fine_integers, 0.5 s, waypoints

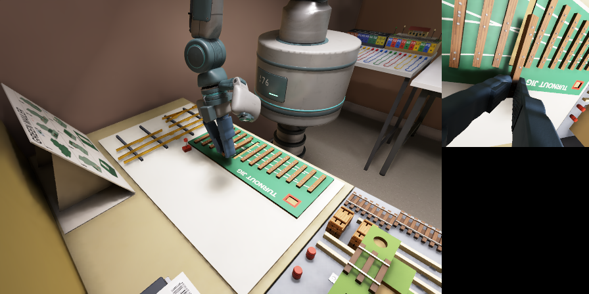R 455 165 732, -1 36 -93, -19 92 35, 8. Base. Camera 744 575 1126, -43 -67 -60, -83 56 -2
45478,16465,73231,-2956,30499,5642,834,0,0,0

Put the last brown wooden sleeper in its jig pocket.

45589,16632,71831,-2643,30598,6048,685,23,-9,-1
